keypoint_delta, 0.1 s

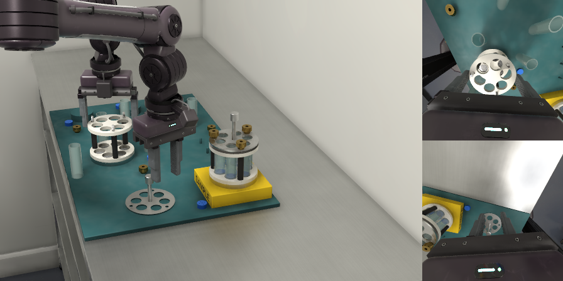R -86 617 1117, -1 100 0, -78 -1 -63, 35. L -234 647 1413, 0 100 0, 100 0 -3, 103. Base. Camera 748, 0 44 90, 100 0 0

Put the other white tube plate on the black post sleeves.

R500500500 L500502500507501500493501500 B500500500
